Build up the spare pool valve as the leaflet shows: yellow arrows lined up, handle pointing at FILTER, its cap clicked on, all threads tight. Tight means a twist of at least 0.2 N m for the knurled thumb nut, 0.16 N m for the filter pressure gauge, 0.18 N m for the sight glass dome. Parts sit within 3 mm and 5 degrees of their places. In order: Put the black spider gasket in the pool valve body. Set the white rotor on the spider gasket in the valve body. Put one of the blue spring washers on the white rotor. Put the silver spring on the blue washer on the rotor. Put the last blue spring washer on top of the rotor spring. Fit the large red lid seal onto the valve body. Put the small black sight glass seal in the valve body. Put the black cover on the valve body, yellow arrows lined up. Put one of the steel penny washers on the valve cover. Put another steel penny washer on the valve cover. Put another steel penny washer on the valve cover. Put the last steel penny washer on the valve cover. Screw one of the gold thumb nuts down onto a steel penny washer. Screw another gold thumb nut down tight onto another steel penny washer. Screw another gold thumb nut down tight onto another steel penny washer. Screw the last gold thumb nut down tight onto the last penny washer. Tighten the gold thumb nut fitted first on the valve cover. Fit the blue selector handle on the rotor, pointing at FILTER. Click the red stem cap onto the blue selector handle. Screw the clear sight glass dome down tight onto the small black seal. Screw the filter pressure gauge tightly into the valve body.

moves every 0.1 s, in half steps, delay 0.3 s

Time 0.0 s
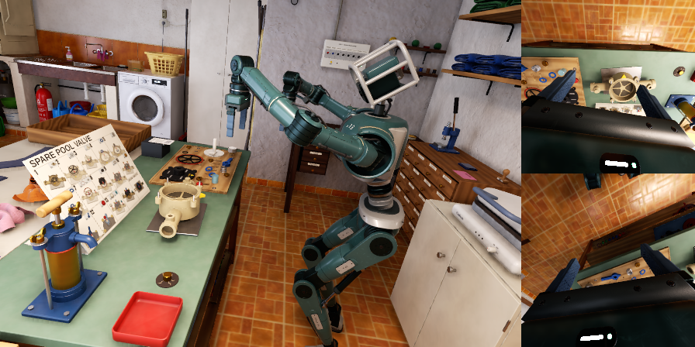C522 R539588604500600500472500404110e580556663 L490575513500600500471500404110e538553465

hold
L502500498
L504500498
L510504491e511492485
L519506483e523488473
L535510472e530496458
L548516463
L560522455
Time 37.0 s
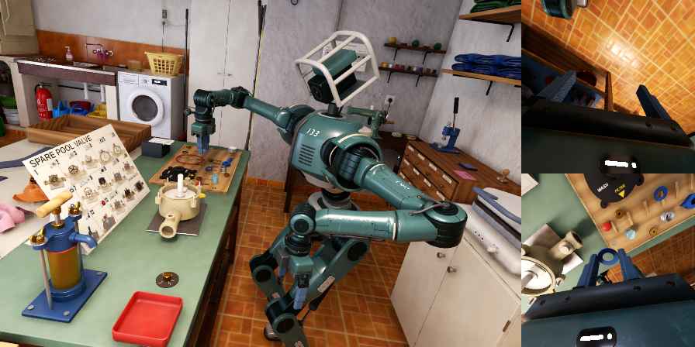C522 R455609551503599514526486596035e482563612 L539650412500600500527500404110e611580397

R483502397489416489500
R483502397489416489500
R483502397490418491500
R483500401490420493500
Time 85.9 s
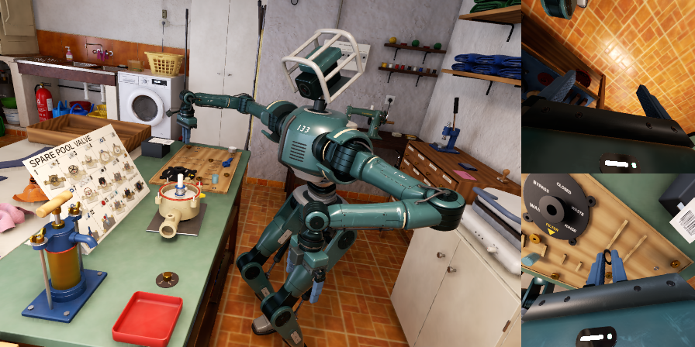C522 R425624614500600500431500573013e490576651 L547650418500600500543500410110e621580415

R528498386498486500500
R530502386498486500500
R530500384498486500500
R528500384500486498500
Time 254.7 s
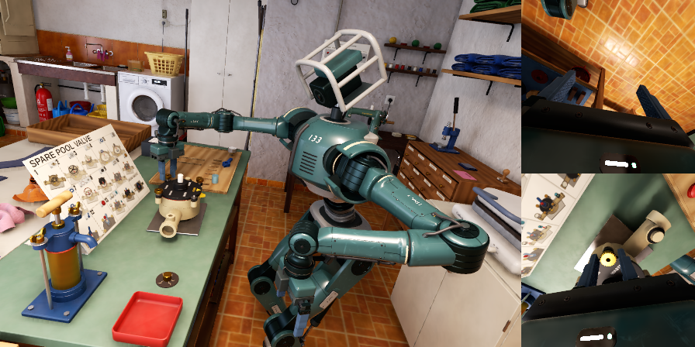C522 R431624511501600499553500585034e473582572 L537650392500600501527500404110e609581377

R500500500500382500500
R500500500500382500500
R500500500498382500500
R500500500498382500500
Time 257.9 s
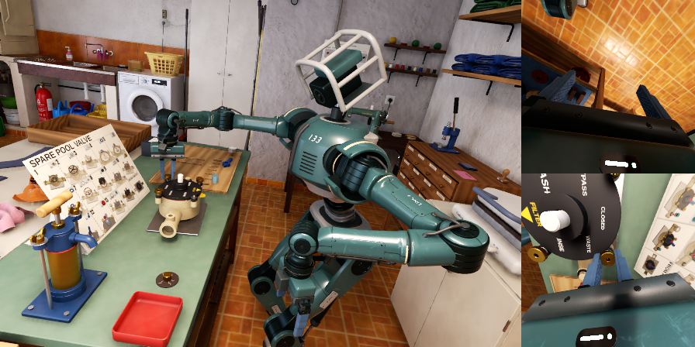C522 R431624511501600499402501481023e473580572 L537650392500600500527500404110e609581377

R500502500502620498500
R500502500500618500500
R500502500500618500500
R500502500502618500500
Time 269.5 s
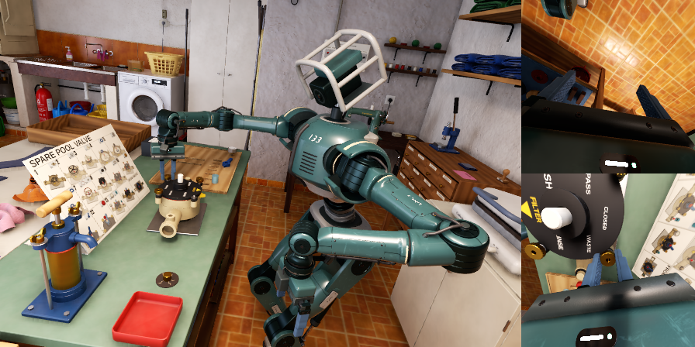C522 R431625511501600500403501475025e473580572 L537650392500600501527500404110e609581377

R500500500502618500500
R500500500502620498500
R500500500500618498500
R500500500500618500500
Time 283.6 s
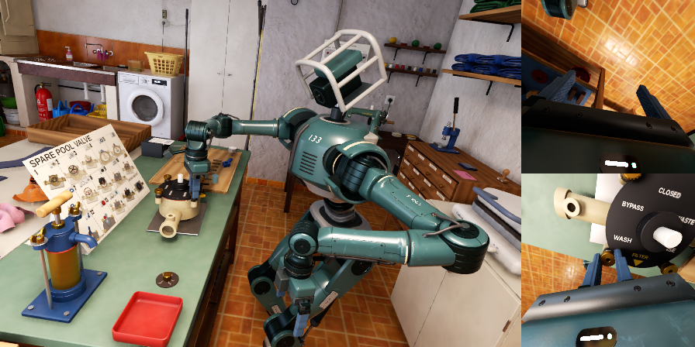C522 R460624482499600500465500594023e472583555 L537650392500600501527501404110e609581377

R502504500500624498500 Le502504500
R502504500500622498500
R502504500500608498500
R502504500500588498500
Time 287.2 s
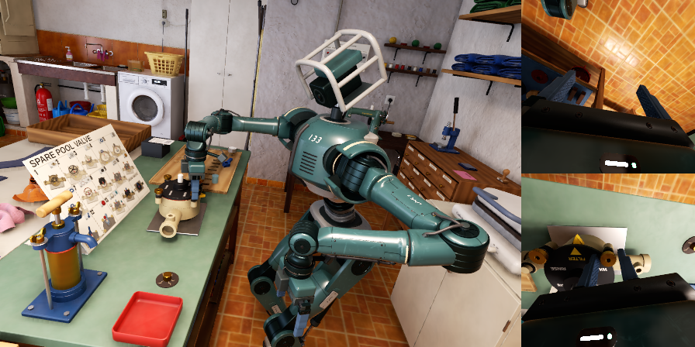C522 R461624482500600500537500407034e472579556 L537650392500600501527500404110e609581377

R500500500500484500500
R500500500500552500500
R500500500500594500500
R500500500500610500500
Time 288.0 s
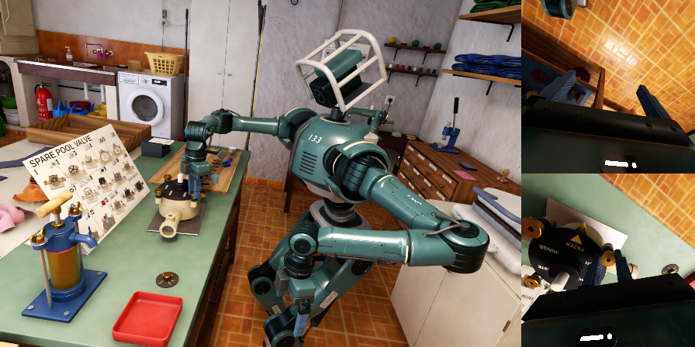C522 R461624482500600500554500416023e472579556 L537650392500600501527501404110e609581377

R500500500500618500500
R500500500500618500500
R500502500500618500500
R500502500500618500500
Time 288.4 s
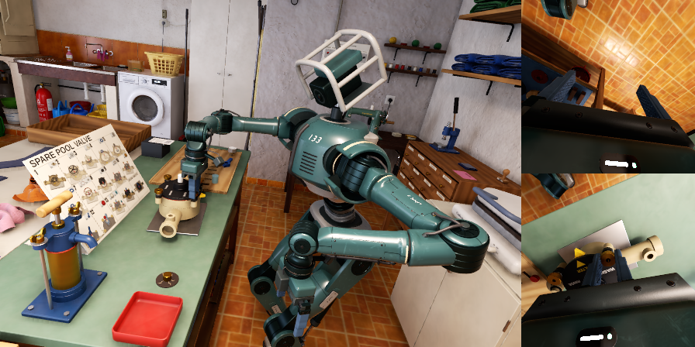C522 R461624482500600500471500404023e472579556 L537650392500600501527500404110e609581377

R500502500500618500500
R500502500500618500500
R500502500500618500500
R500502500500618500500
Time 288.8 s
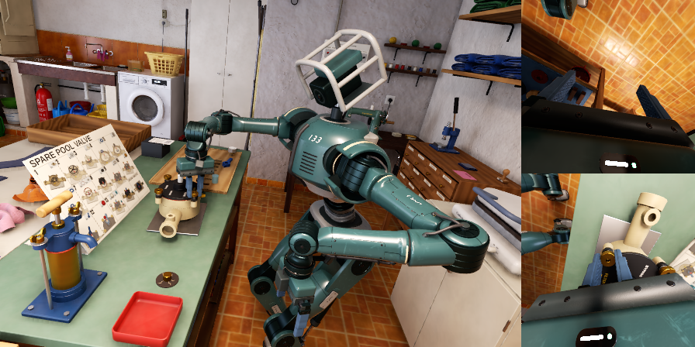C522 R461624482500600500409500459023e472580556 L537650392500600501527500404110e609581377

R500502500500618500500
R500502500500618500500
R500502500500618500500
R500502500500618500500
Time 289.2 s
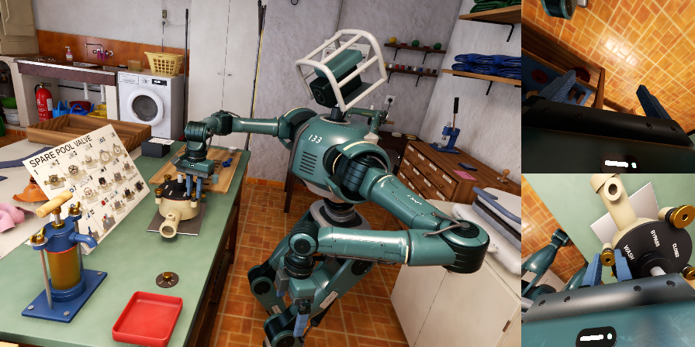C522 R461624482500600500409500542023e472580556 L537650392500600501527501404110e609581377

R500502500500618500500
R500502500500618500500
R500502500500618500500
R500502500500618500500
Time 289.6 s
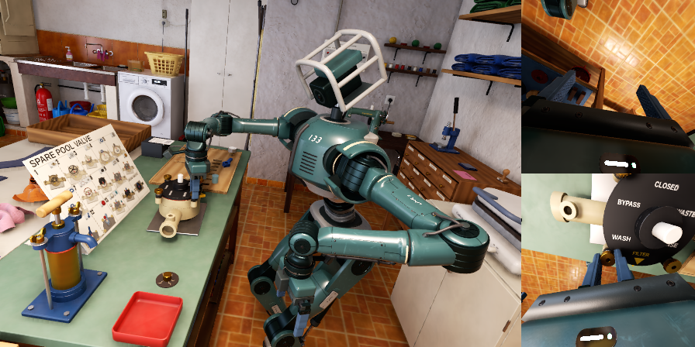C522 R461624482500600500472500596023e472581555 L537650392500600501527500404110e609581377

R500502500500618500500
R500502500500616500500
R500502500500602500500
R500502500500584500500
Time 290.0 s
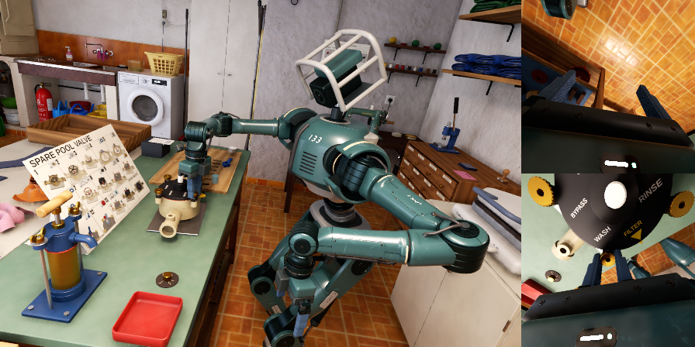C522 R461624482500600500563500578023e472582555 L537650392500600501527500404110e609581377

R500500500500550500500
R500500500500520500500
hold
hold
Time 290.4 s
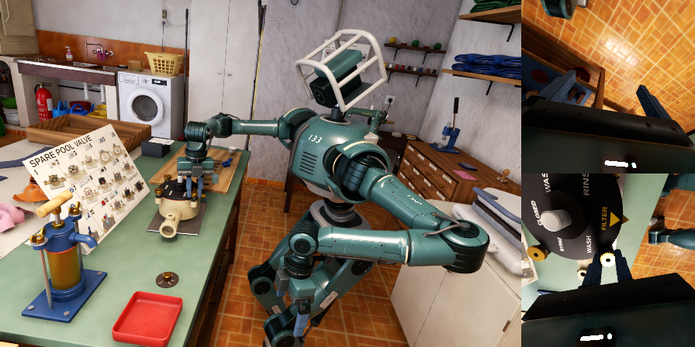C522 R461624482500600500597500525023e472583555 L537650392500600501527500404110e609581377

R500500500500464500511
R500500500500426500500
R500500500500400500500
R500500500500388500500
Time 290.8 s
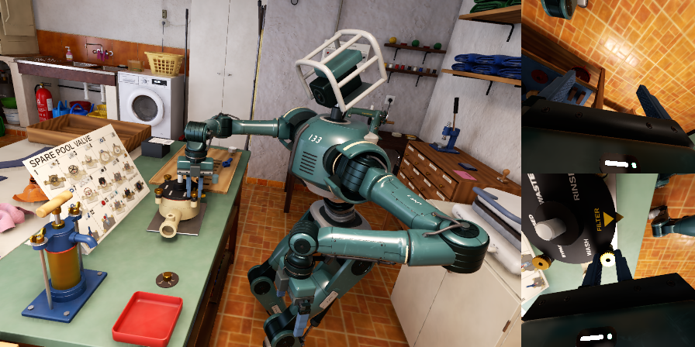C522 R461624482500600500599500516023e472583555 L537650392500600501527500404110e609581377

R500500500500384500500
R500500500500382500500
R500500500500382500500
R500500500500382500500
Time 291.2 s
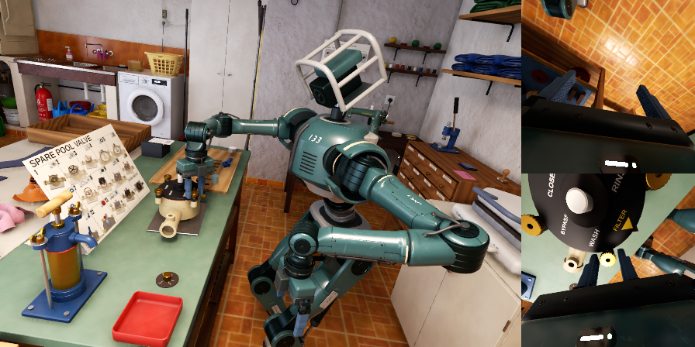C522 R461624482500600500568500573034e472582555 L537650392500600501527500404110e609581377

R500500500500382500500
R500500500498382500500
R500500500498382500500
R500500500500382500500
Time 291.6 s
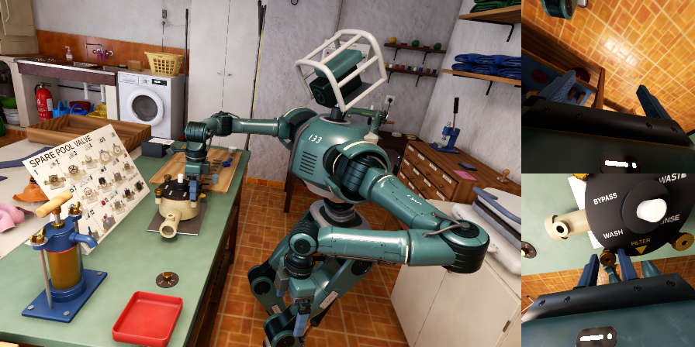C522 R461624482500600501490499599034e472581555 L537650392500600501527500404110e609581377

R500500500500382500500
R500500500500382500500
R500500500500380500500
R500500500500382500500
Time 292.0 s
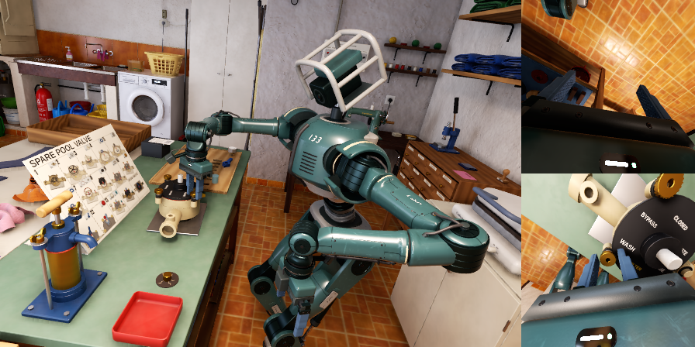C522 R461624482500600500418500557034e472580556 L537650392500600501527500404110e609581377

R500500500500382500500
R498500500500382500500
R498500500500380500500
R500500500500382500500
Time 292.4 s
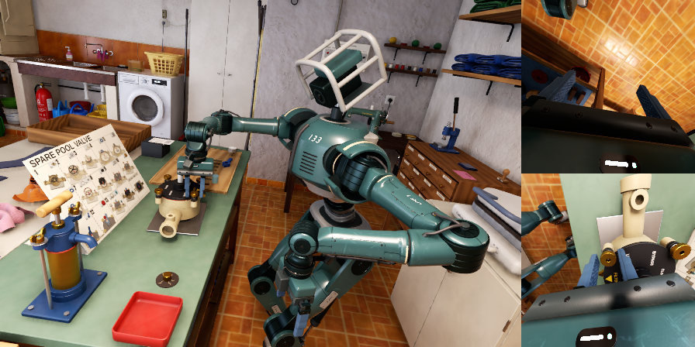C522 R461624482500600500403500476034e472580556 L537650392500600501527500404110e609581377

R502498500500382500500
R500498500500382500500
R500500500500384500500
R500502500500382500500
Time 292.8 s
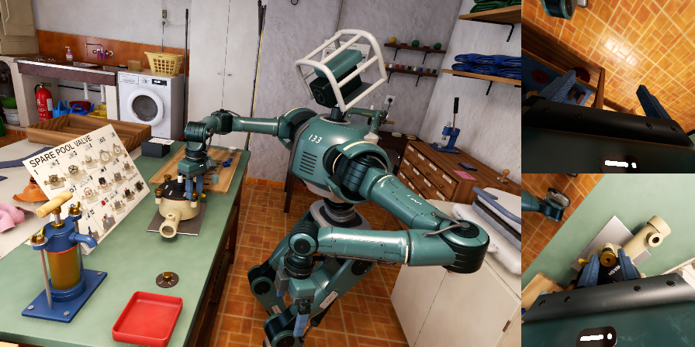C522 R461624482500600500455500411034e472579556 L537650392500600501527500404110e609581377

R500500500500380500500
R500500500500384500500
R500500500500396500500
R500500500500422500480
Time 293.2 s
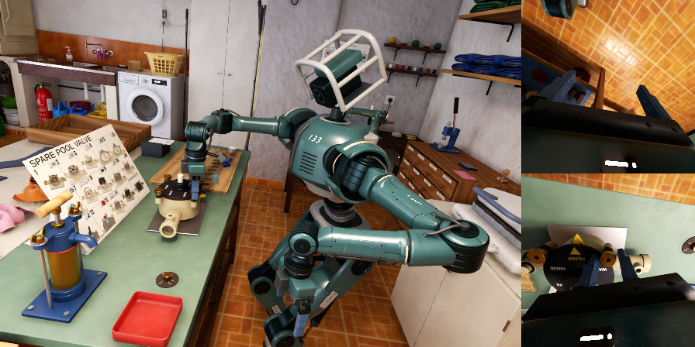C522 R461624482500600500538500407034e472579556 L537650392500600501527500404110e609581377

R500500500500484500500
R500500500500550500500
R500502500500594500500
R500502500500612500500
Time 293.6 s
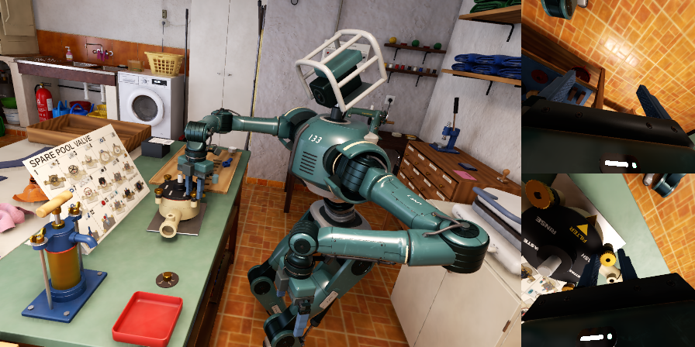C522 R461624482500600500590500457029e472578556 L537650392500600501527500404110e609581377

R500502500500618500500
R500502500500620500500
R500502500500618500500
R500502500500618500500
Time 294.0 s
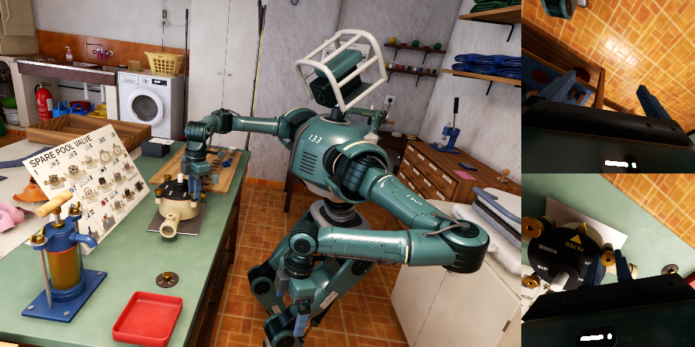C522 R461624482500600500555500416023e472578556 L537650392500600501527500404110e609581377

R500502500500618498500
R500502500500616498500
R500502500500618500500
R500502500500618500500
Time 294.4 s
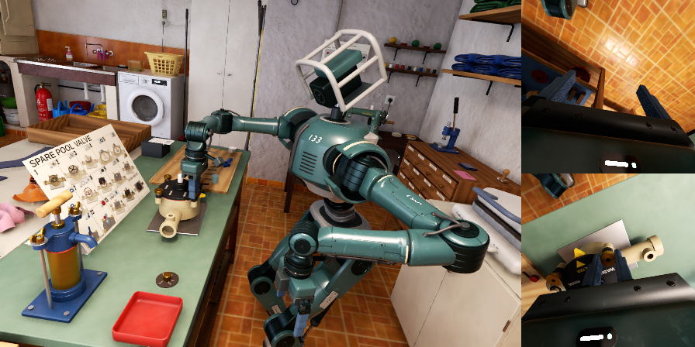C522 R461624482500600500472500404023e472579556 L537650392500600501527500404110e609581377

R500502500500620500500
R500502500500618500500
R500502500500618500500
R500502500500618500500
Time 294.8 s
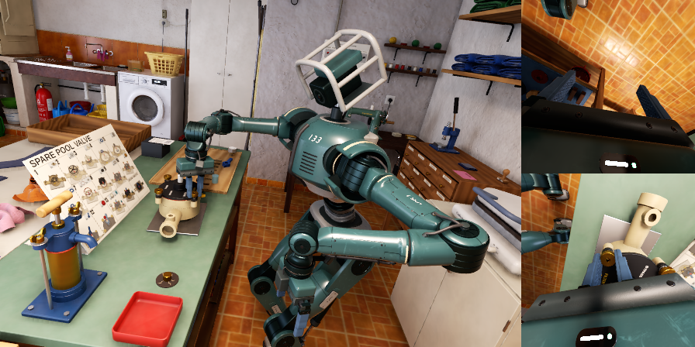C522 R461624482500600500409500458023e472579556 L537650392500600501527500404110e609581377

R500502500500618500500
R500502500500618500500
R500502500500618500500
R500502500500618500500
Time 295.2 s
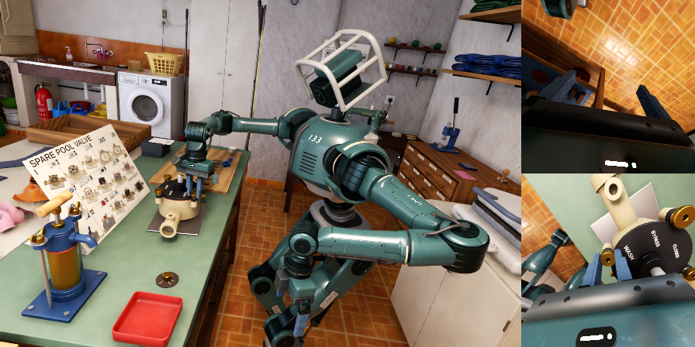C522 R461624482500600500409500541023e472580556 L537650392500600501527501404110e609581377

R500502500500618500500
R500502500500618500500
R500502500500620498500
R500502500500620498500
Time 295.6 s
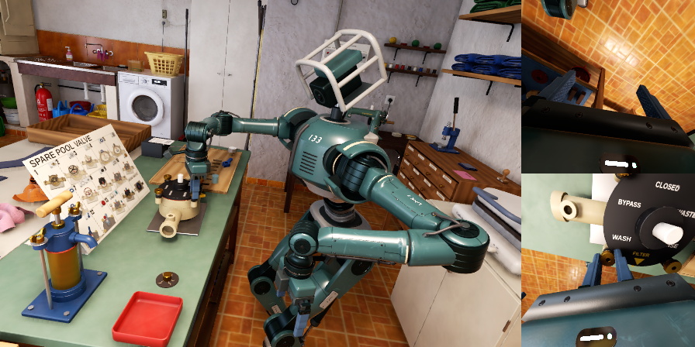C522 R461624482500600500471500596023e472581556 L537650392500600501527501404110e609581377

R500502500500618500500
R500502500500616500500
R500502500500604500500
R500502500500586500500
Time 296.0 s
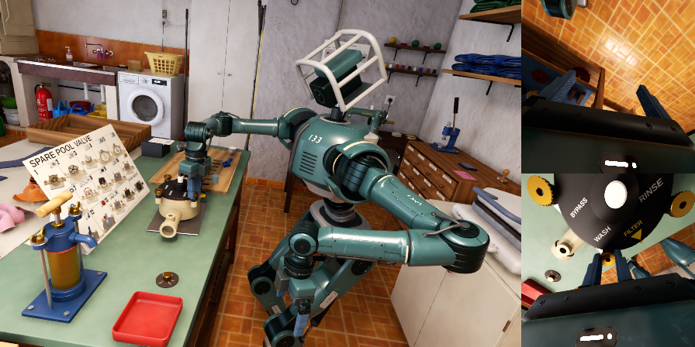C522 R461624482500600500554500584023e472582555 L537650392500600501527501404110e609581377

R500502500500552500500
hold
hold
hold
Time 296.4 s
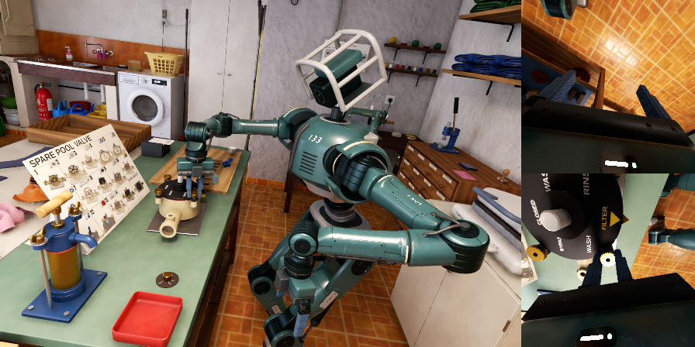C522 R461624482500600500597500525023e472582555 L537650392500600501527501404110e609581377

R500502500500464500511
R500502500500426500500
R500500500500400500500
R500498500500390500500
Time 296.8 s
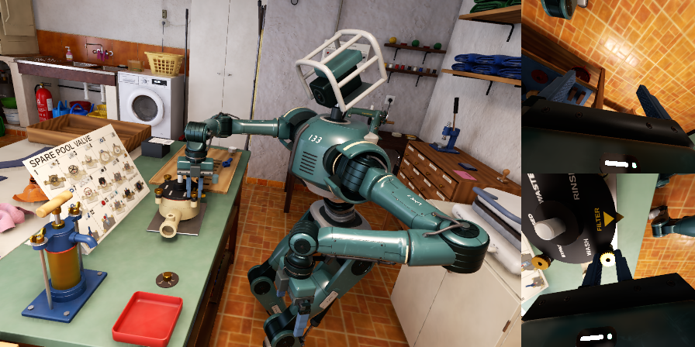C522 R461624482500600500599500517023e472583555 L537650392500600501527501404110e609581377

R500498500500384500500
R498500500500382500500
R500500500500382500500
R500500500500382500500
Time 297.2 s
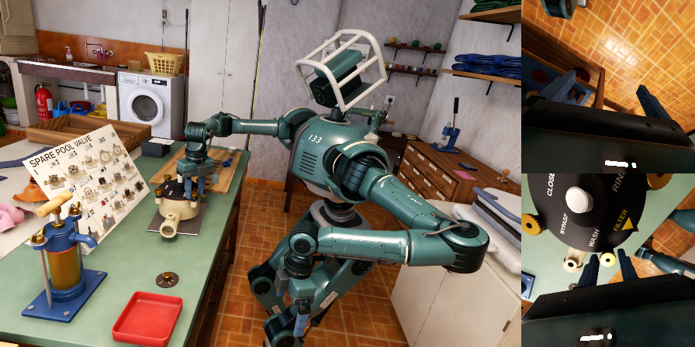C522 R461624482500600500568500573034e472582555 L537650392500600501527500404110e609581377

R500500500498382500500
R500500500498382500500
R500500500500382500500
R500500500500382500500
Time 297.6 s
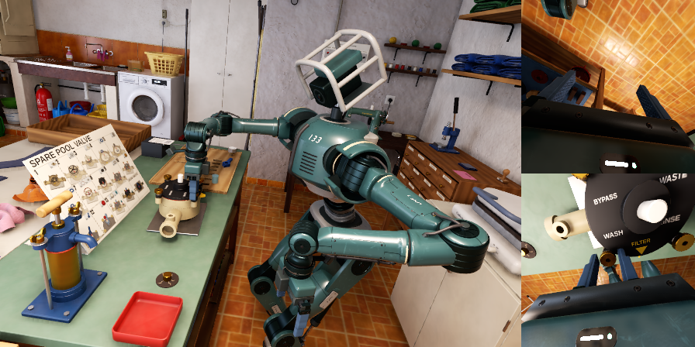C522 R461624482500600501489499599034e472581555 L537650392500600501527500404110e609581377

R500500500500382500500
R500500500500382500500
R500500500500382500500
R500500500498382500500
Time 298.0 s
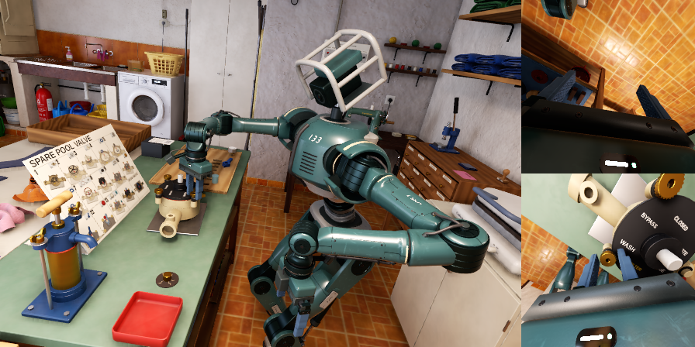C522 R461624482500600500418500557034e472580556 L537650392500600501527501404110e609581377

R500500500498382500500
R500500500500384500500
R500500500500382500500
R500500500500382500500
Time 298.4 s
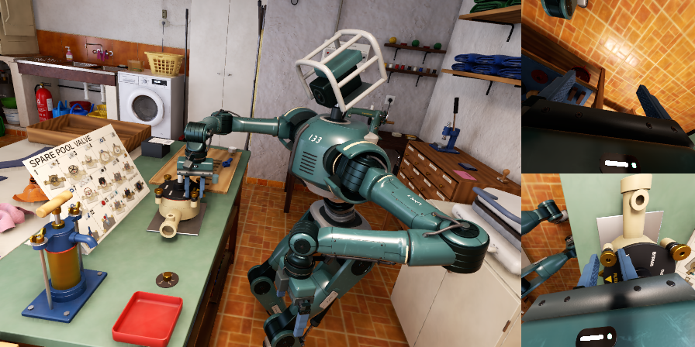C522 R461625482500600500403500475034e472579556 L537650392500600501527501404110e609581377

R500500500500382500500
R500500500500382500500
R500500500500384500500
R500500500500382500500
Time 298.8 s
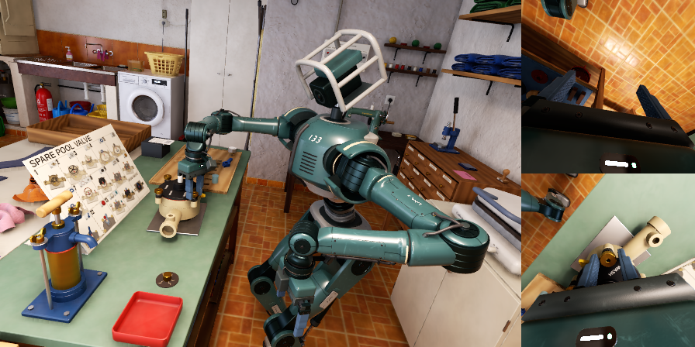C522 R461624482500600500455500411034e472579556 L537650392500600501527501404110e609581377

R500500500500382500500
R500500500500384500500
R500500500500396500500
R500500500500420500480
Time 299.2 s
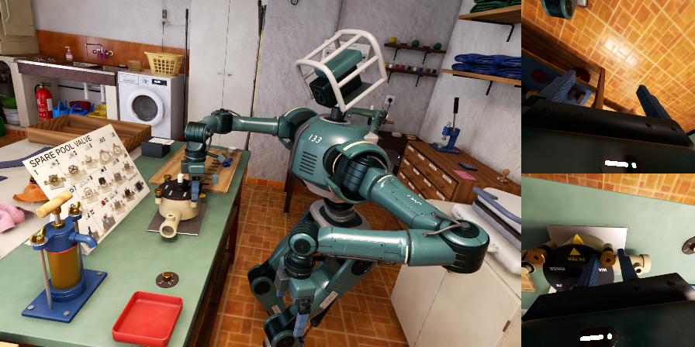C522 R461624482500600500538500407034e472579556 L537650392500600501527500404110e609581377

R500500500500484500500
R500500500500550500500
R500500500500594500500
R500500500500612500500
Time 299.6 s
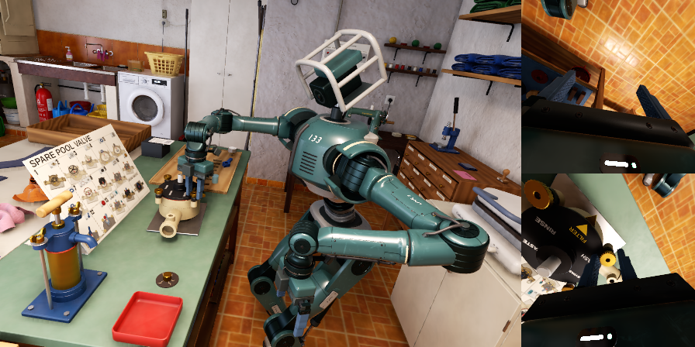C522 R461624482500600500590500456028e472578556 L537650392500600501527500404110e609581377

R500500500500618500500
R500500500500620500500
R500500500500618500500
R500500500500618500500
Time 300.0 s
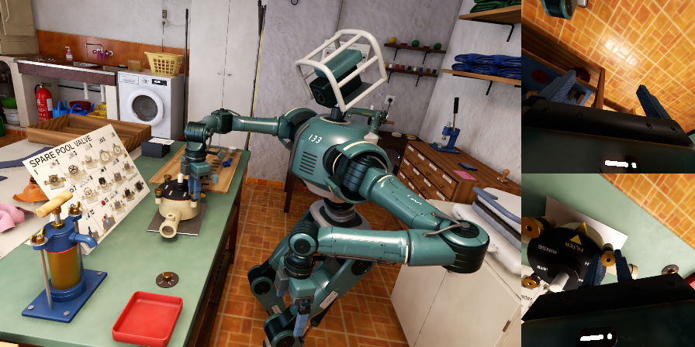C522 R461624482500600500555500416023e472578556 L537650392500600501527500404110e609581377

R500500500500618500500
R500500500500618500500
R500500500500618500500
R500500500500620500500
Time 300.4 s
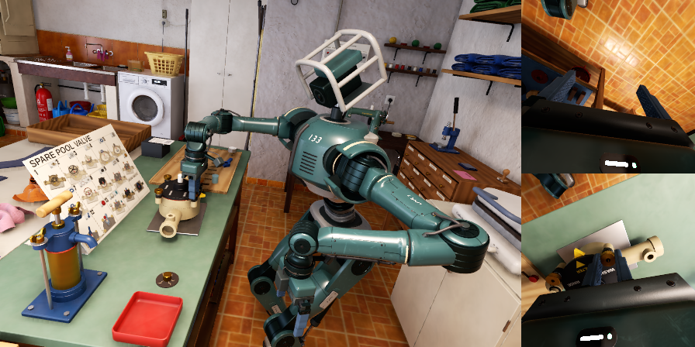C522 R461624482500600500472500404023e472579556 L537650392500600501527500404110e609581377

R500500500500618500500
R500500500500618500500
R500500500500618500500
R500500500500620500500
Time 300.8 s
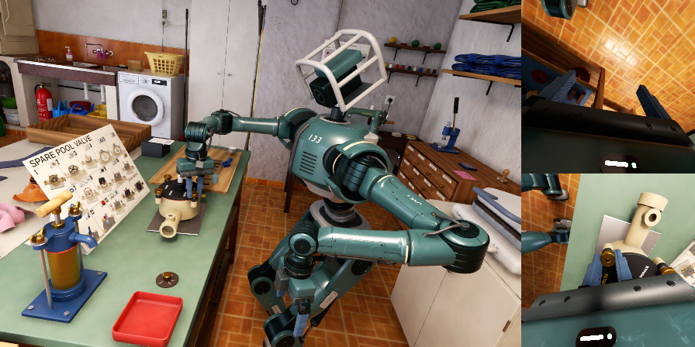C522 R461624482500600500409500459023e472579556 L537650392500600501527500404110e609581377

R500500500500620500500
R500500500500618500500
R500500500500618500500
R500500500500618500500
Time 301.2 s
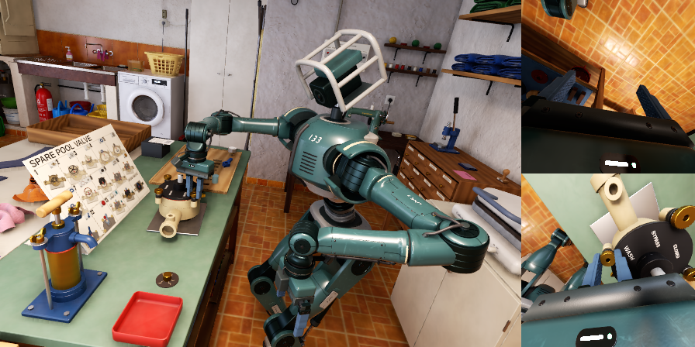C522 R461625482500600500409500541023e472580556 L537650392500600501527500404110e609581377

R500500500500618500500
R500500500500618500500
R500500500500618500500
R500500500500620500500
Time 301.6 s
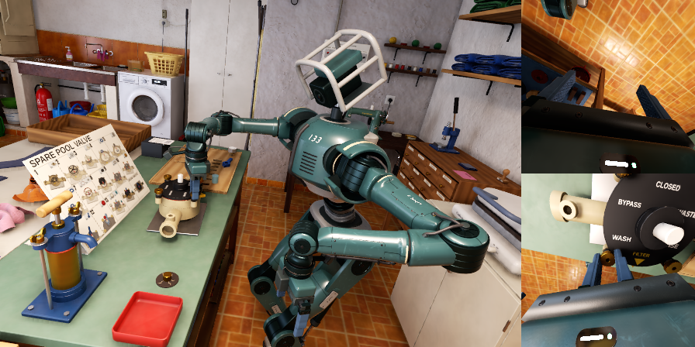C522 R461625482500600500472500596023e472581556 L537650392500600501527500404110e609581377

R500500500500618500500
R500500500500616500500e502516500
R500500500500604500500 Le500500500
R500500500500586500500
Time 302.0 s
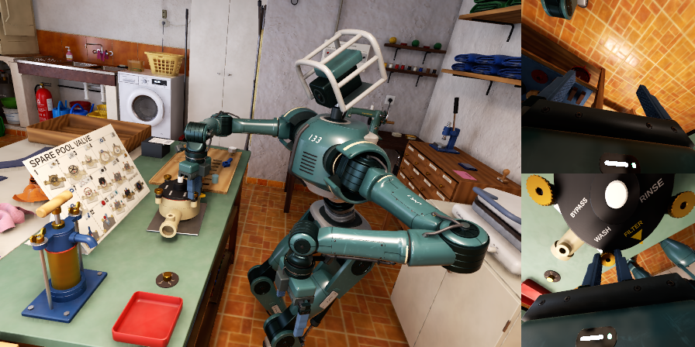C522 R461625482500600500554500584023e472581555 L537650392500600501527501404110e609581377

R500500500500550500500
hold
hold
hold
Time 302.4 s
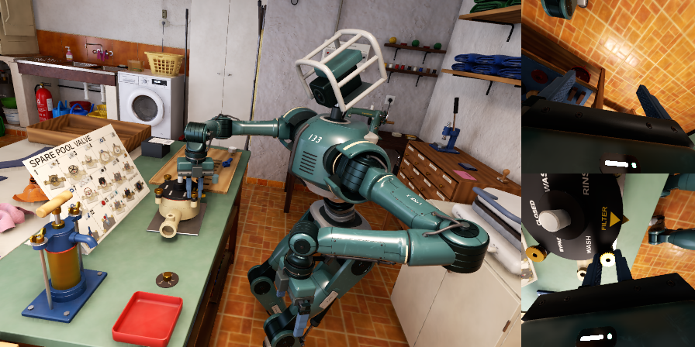C522 R461625482500600500597500525023e472584555 L537650392500600501527500404110e609581377

R500500500500464500511
R500500500500426500500
R500500500500400500500
R500500500500388500500
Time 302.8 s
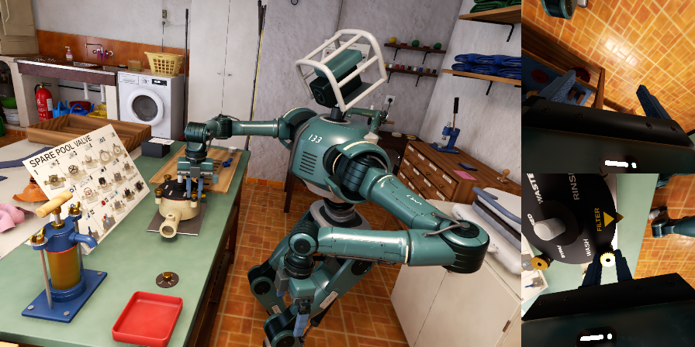C522 R461625482500600500599500517023e472584555 L537650392500600501527500404110e609581377

R500500500500382500500
R500500500500382500500
R500500500500380500500
R500500500500380500500
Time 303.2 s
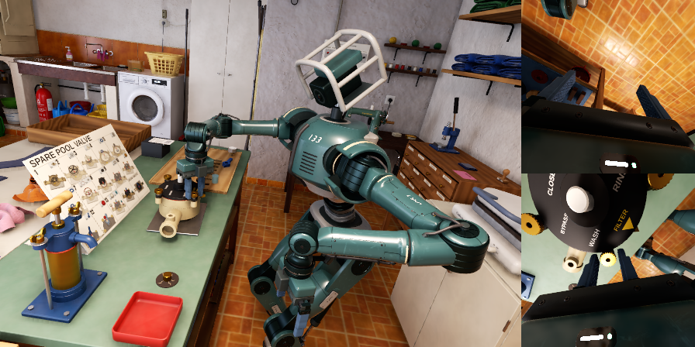C522 R461625482500600500567500574034e472583555 L537650392500600501527500404110e609581377

R500500500500382500500
R500498500500382500500
R500498500500380500500
R500500500500380500500
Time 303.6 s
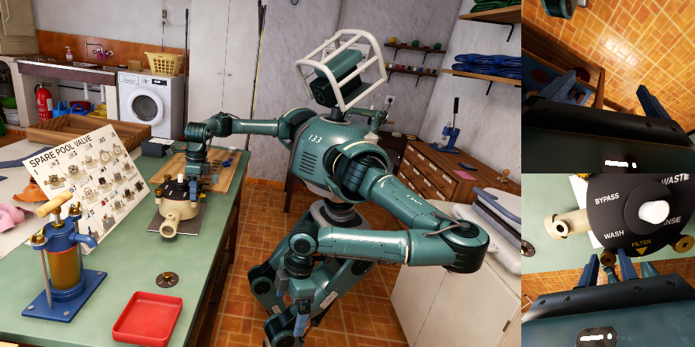C522 R461625482500600501487499599034e472582555 L537650392500600501527500404110e609581377

R500502500500380500500
R500500500500382498500
R500500500500380498500
R500500500498382500500
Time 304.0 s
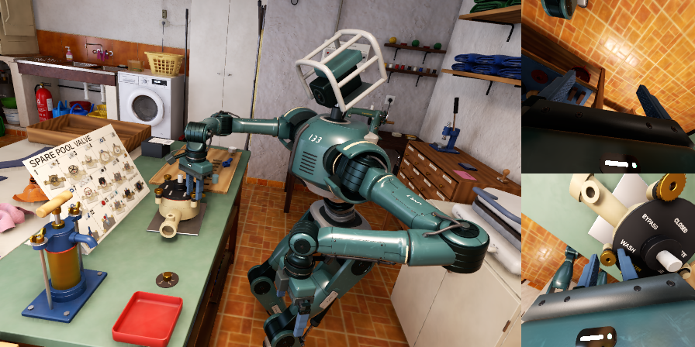C522 R461624482500600501416499554034e472581555 L537650392500600501527500404110e609581377

R500500500498380500500
R500500500500380500500
R500500500500380500500
R500500500500380500500
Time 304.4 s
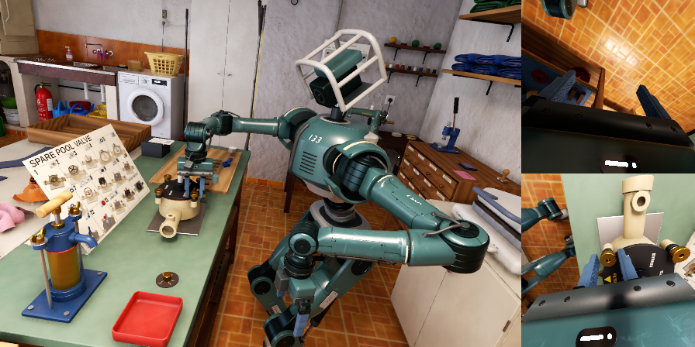C522 R461625482500600500408500462034e472580556 L537650392500600501527501404110e609581377

R500500500500382500500
R500500500500382500500
R500500500500380500500
R500500500500382500500
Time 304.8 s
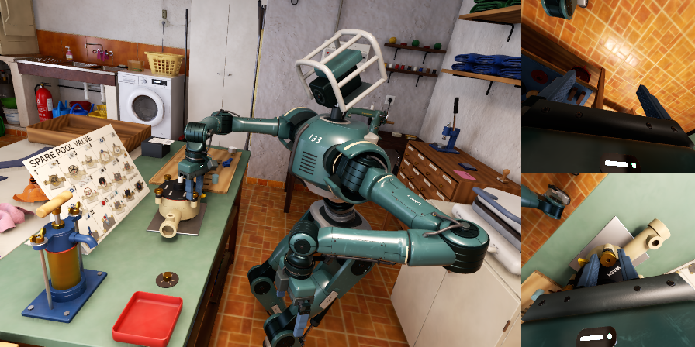C522 R461625482500600500460500409034e472579556 L537650392500600501527501404110e609581377

R500500500500396500500
R500500500500420500480
R500500500500484500500
R500500500500552500500
